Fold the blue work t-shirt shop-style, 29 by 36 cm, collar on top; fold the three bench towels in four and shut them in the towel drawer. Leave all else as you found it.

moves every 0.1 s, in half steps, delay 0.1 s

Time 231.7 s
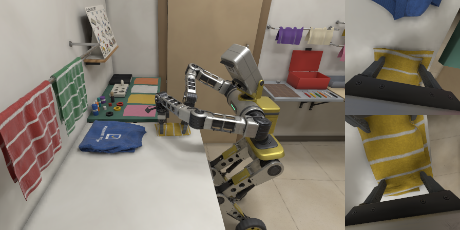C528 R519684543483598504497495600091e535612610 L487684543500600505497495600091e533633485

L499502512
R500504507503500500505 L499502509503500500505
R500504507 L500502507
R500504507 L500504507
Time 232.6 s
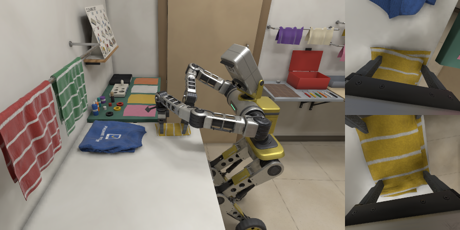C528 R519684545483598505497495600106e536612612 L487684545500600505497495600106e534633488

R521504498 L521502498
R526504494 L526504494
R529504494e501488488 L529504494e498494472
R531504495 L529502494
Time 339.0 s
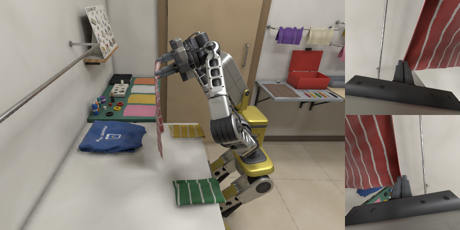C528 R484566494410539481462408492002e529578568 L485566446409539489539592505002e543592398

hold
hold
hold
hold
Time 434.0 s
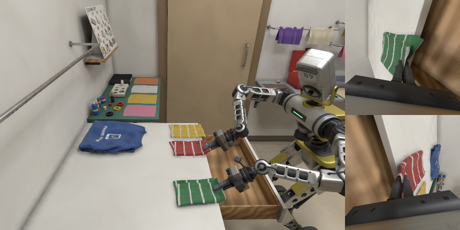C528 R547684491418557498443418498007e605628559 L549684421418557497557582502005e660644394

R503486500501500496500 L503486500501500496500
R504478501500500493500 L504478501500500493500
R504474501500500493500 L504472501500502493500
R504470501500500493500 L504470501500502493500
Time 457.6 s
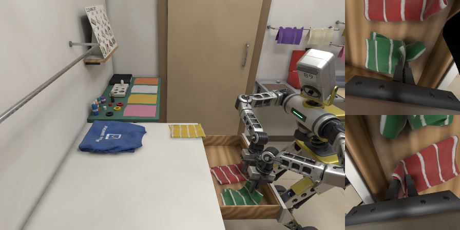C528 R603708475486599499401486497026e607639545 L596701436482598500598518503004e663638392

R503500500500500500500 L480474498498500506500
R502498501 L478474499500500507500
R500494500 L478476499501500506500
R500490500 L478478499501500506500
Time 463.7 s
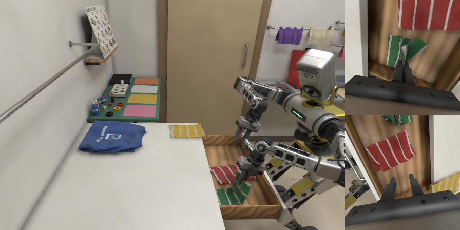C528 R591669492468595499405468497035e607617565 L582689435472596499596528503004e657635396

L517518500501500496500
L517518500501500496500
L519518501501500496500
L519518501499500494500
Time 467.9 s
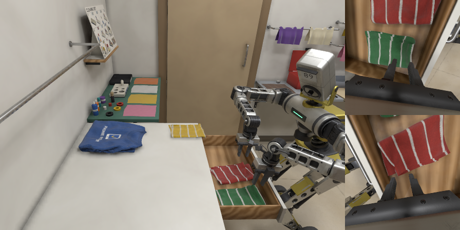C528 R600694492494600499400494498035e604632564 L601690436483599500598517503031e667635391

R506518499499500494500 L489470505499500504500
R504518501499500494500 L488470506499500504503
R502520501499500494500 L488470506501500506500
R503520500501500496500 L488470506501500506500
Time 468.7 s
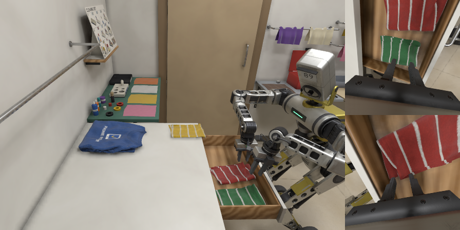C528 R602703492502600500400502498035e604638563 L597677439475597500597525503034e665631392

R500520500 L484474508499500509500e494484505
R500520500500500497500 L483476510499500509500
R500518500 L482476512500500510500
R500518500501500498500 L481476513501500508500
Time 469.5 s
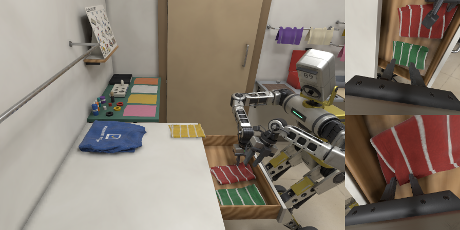C528 R602711492505600500400505497035e604643562 L590667443464593499593536503037e661627394

L500500500
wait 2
R500500500498500499497
hold
R503502500500500500492
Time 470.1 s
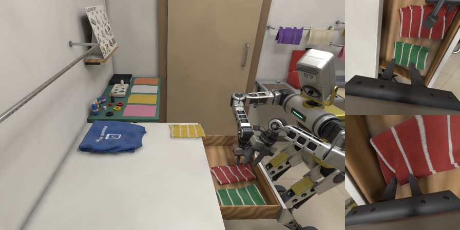C528 R602711492505600500400505497032e604643562 L589667443463593499593537502037e661627394

R504502501500500500482
R504500501
R503500502501500498493
R504500501
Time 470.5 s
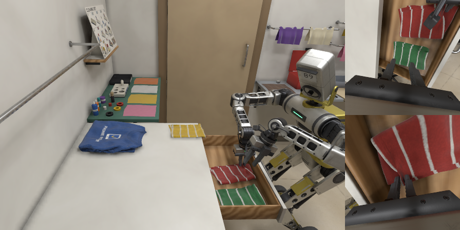C528 R602711492505600500400505497004e604644563 L589667443463593499593537502037e661627394

hold
hold
R500500500500498500495
hold
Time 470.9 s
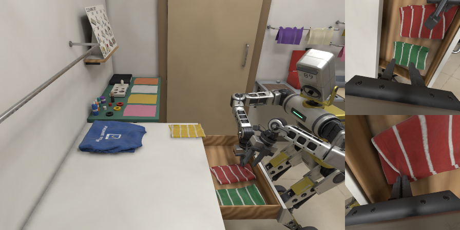C528 R603711492506600500400506497002e604644563 L590667443463593499593537502037e661627394

R503500500
hold
hold
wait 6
R500498500e500494500
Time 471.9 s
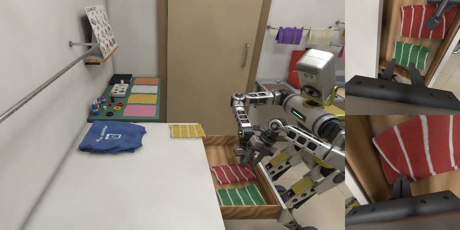C528 R603711492506600500400506496002e604644562 L590667443463593499593537502037e661627394

R503494500e500490497
R504492498500502497500
R504492498
R504492498
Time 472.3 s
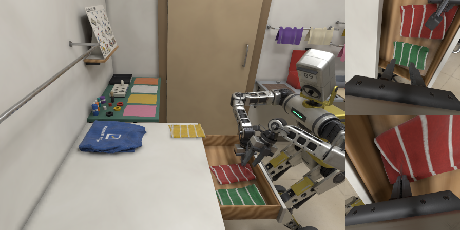C528 R604709491507600500400507497002e604642562 L590667443463593499593537502037e661627394

R507494497501500498500
R505496496501500496500
R505498496
R507500497500500497500
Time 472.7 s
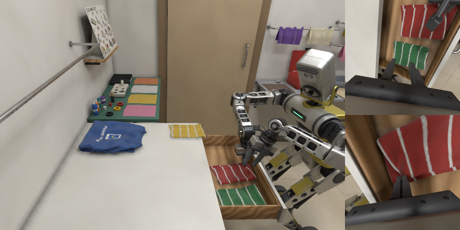C528 R605709491509600500400509498002e604642562 L589667443463593499593537502037e661627394

R507500497501500496500
R507500497501500496500
R510500497501500496500
R510500497499500494500
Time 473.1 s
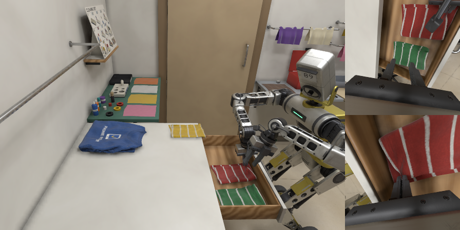C528 R606709490511599500401511498002e604643561 L589667443463593499593537502037e661627394

R507500497
R507500497501500496500
R510500497
R508500499500500497500
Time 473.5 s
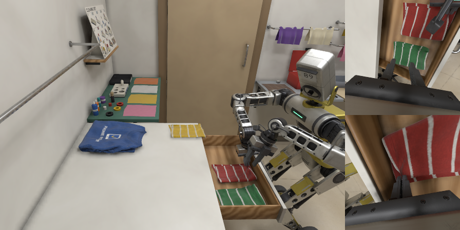C528 R608708489514599500401515497002e604643561 L590667443463593499593537502037e661627394

hold
hold
hold
hold
R493502500501500498513
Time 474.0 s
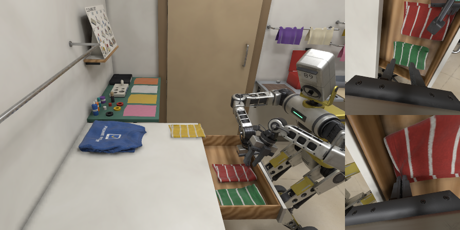C528 R609708489515599500401515497002e604644561 L590667443463593499593537502037e661627394

R488502499
R488488499
R490470500500500503500
R488452499
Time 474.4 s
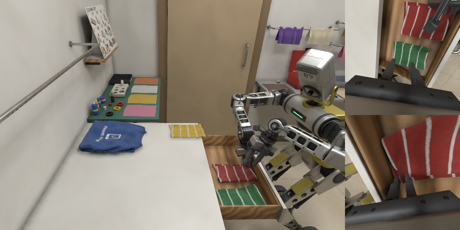C528 R607707489516599501401516497015e604644560 L589667443463593499593537502037e661627394

R490444500500500503508
R488446504500500507500e499462504
R484450506501500513508e500458510
R480452511500500514500
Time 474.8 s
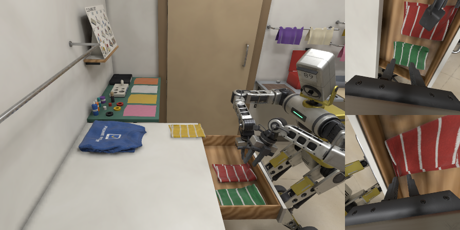C528 R604695490511599501401511497032e604637561 L589667443463593499593537502037e661627394

R478456517500500514508
R475460522500498514500
R474464523500500514507
R476472524498500510500
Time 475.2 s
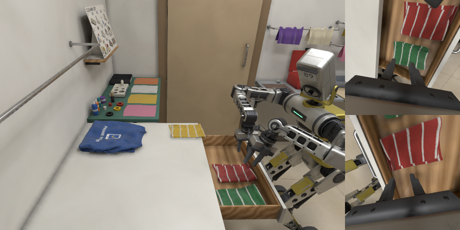C528 R599686494500600500400500497047e604630565 L590667443463593499593537502037e661627394

R474476526495500507506
R472480529495500504500
R473480532495500504507
R474482538495500504500
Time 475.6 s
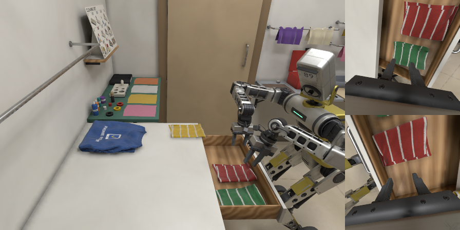C528 R594681500495600497400495497060e605627572 L590667443463593499593537502037e661627394

R472484539495500504506
R471486541495500504500e508494545
R470486543495500504507e509494546
R469486544495500504500e511496544
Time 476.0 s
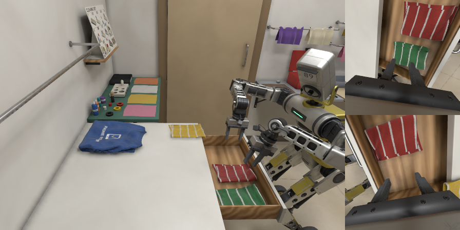C528 R587677510492599492400491498072e606626584 L590667443463593499593537502037e661627394

R468488541495500504506
R468492541495500504500
R468492541495500504505
R470494540496500499500
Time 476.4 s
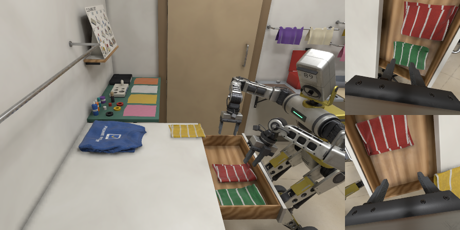C528 R581675518489599489401489498084e608626591 L590667443463593499593537502037e661627394

R469494537495500497505
R469494537495500497500
R468494539495500497504
R466496537496498495500
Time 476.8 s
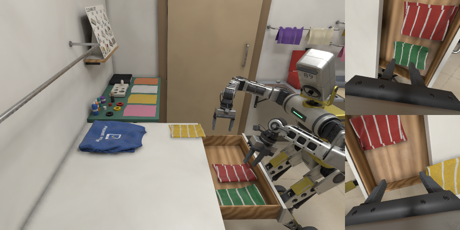C528 R574673526491598485400491498093e610628598 L589667443463593499593537502037e661627394

R466496537496498495504
R466496537496500495500
R466496537495500494505
R466496535495500494500e504498508
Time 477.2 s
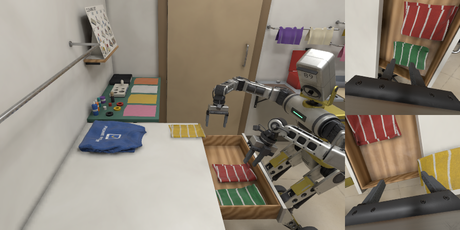C528 R567673534495598482400495497102e612630601 L590667443463593499593537502037e661627394

R465498536495500497504
R465498536495500497500
R466498535496500495500
R473498528498500496500
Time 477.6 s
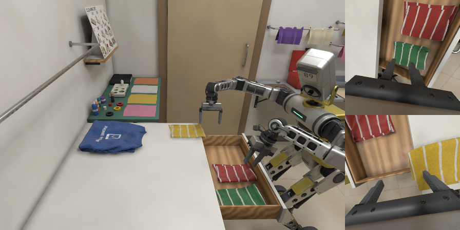C528 R559672542499597477400499497106e612630603 L589667443463593499593537502037e661627394

R481500521497500498500
R489500512498500499500
hold
hold
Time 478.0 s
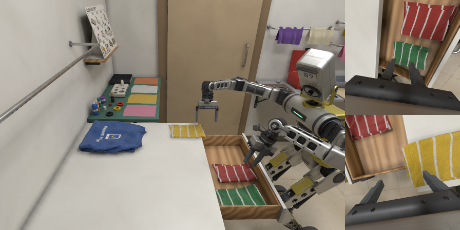C528 R555672546501597476400501497106e612631602 L589667443463593499593537502037e661627394

hold
B501500500
B510500500
B524500500
R496504499 B535500500
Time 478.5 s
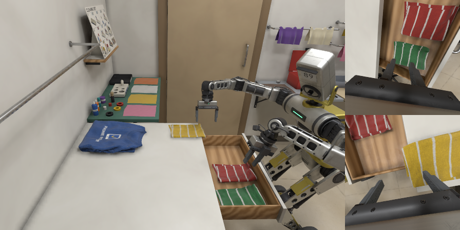C528 R554671546501597476400500497106e610631602 L589666443463593499593537502037e660627394

B536500500
B525500500
hold
hold
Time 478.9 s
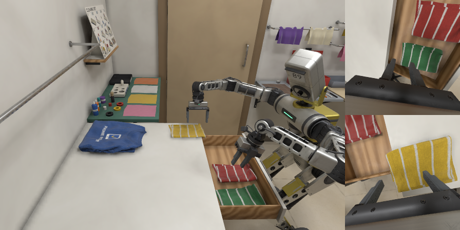C528 R540672543501597476400501497106e597631599 L574667441464593499593536503037e646627392

hold
hold
hold
hold
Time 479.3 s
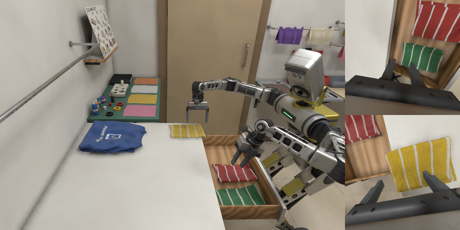C528 R541672544501597476400500497106e597631599 L575667441463593499593537502037e646627392

R496502502
R493504507497500500500
R488506511
R482506515496500499500
R484506513496500499500
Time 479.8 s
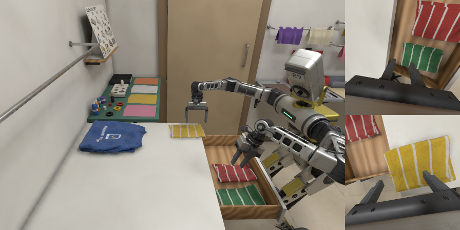C528 R539673545501597475400500497106e597631599 L575667441463593499593537502037e646627392

R484508513496500499500
R482510515497500500500
R481510513496500502500
R482508512494500501500
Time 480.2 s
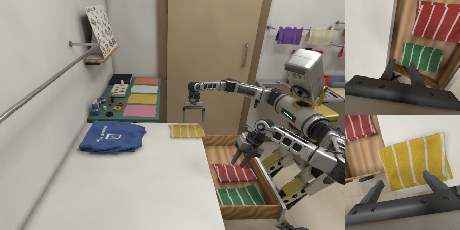C528 R535674548501596472400501497106e596633599 L575667441463593499593537502037e646627392

R484510513496500499500
R485510511496500499500
R483510510
R481510509497500500500
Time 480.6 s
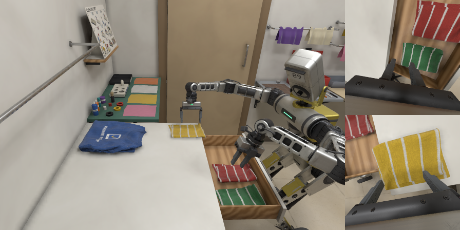C528 R532676551501595469400500497106e596634598 L575667441463593499593537502037e646627392

R483510510496500499500
R482510512
R480512511499500502500
R479514509
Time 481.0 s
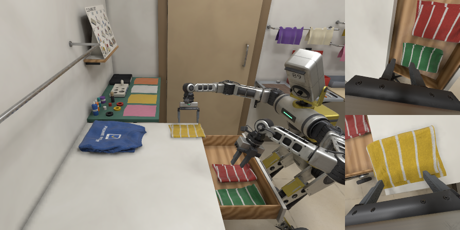C528 R528679553502594466400501497106e594635595 L575667441463593499593537502037e646627392

R480514511
R485514507
R492516504
R497516500
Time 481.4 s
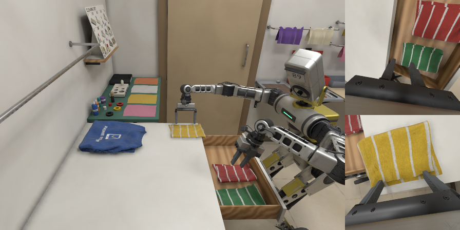C528 R523682555501594466400500497106e593637590 L575667441463593499593537502037e646627392

R500512500
R500506500
hold
hold
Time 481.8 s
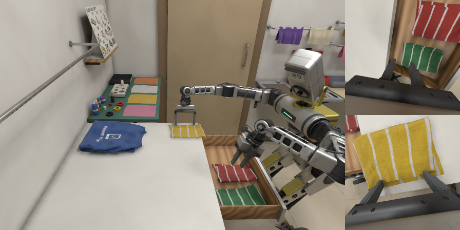C528 R523684555501594466400500497106e593638591 L575667441463593499593537502037e646627392

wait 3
R500502500
R501504498
R501504498
R500504500
R498504499
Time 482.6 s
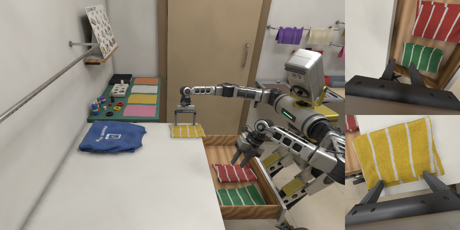C528 R523685555501594466400500497105e593638591 L575667441463593499593537502037e646627392

R498506499
hold
hold
R501506496
R500508493
